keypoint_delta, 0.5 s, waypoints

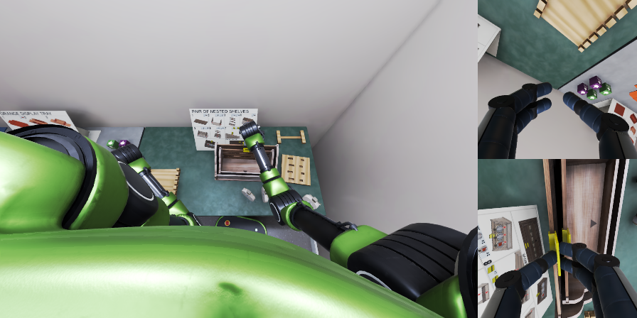R 47 804 481, -1 100 2, -1 2 -100, 0, tips 0 -7 145, 12 8 146, -12 8 146. L -501 704 324, -19 84 51, -86 11 -50, 14, tips 0 16 145, 12 -16 147, -12 -15 147. Base. Camera 1021, 0 91 42, 100 0 0

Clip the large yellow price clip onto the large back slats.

R501508517498502474498498475t500512495i500491496m500489495 L500500500496500497504499502t500500500m500500500 B500500500
